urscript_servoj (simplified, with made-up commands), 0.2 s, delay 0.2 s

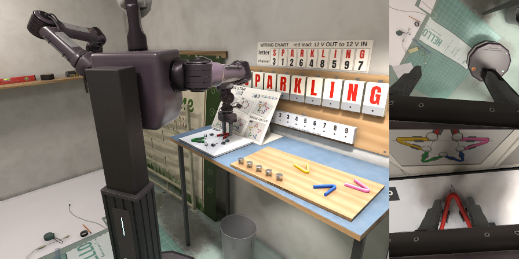R joints 85 18 -109 54 -70 8 -21, 599 -174 35, 0 0 -100, -50 -86 0, 43. L joints 17 135 -18 115 -73 40 108, 327 463 331, 0 0 -100, 0 -100 0, 110. Torso joints 803. Base. Camera -777 -601 571, 86 40 -33, 40 -91 -5
right: servoj([1.4864, 0.3127, -1.9097, 0.9478, -1.2279, 0.1379, -0.3685])
right: rq_move(156)
left: servoj([0.2914, 2.3484, -0.3071, 2.0107, -1.2717, 0.6968, 1.8789])
left: rq_move(0)
set_torso([0.803])
set_base([0.000, 0.000, 0.0000])

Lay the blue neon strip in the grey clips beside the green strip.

right: servoj([1.6016, 0.4736, -1.9396, 1.1996, -1.2501, 0.1491, -0.2741])
right: rq_move(144)
left: servoj([0.2922, 2.3510, -0.3043, 2.0110, -1.2737, 0.6998, 1.8791])
set_torso([0.802])
set_base([0.000, 0.000, -0.0001])
